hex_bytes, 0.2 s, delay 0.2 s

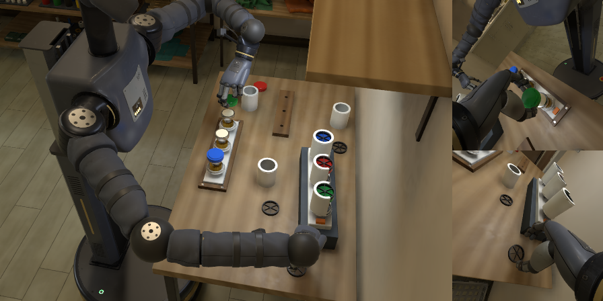R 185 1012 625, 0 100 2, 37 -2 93, 61, tips 15 9 124, 24 85 126, 6 85 125, -10 40 66, -22 39 60. L 14 924 1145, -1 100 -1, 52 1 85, 45, tips 14 -17 124, 24 -77 125, 6 -76 125, -10 -42 56, -22 -42 51. Base. Camera 1075, 0 71 70, 100 0 0

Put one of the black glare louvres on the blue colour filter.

8008008008008008005B2800800800800800800800800800800800800800800800800800800800800800B02800800800800800800800800800800800800800800800800800800
